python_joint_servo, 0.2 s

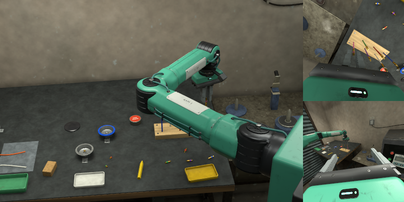R joints 29 22 -1 134 -92 73 -16, 467 -105 393, 29 96 -7, 96 -28 4, 110. L joints 79 79 -82 83 -92 87 -120, 537 636 146, 0 0 -100, -83 55 0, 16. Torso joints 654. Camera -932 -113 1280, 68 47 -57, 54 -84 -4
right.servo_j([0.505, 0.390, -0.018, 2.338, -1.606, 1.275, -0.283])
right.gripper.move(0.110)
left.servo_j([1.372, 1.382, -1.427, 1.451, -1.604, 1.512, -2.089])
left.gripper.move(0.016)
torso.move(0.654)

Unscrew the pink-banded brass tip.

left.servo_j([1.356, 1.381, -1.408, 1.449, -1.605, 1.515, -2.623])
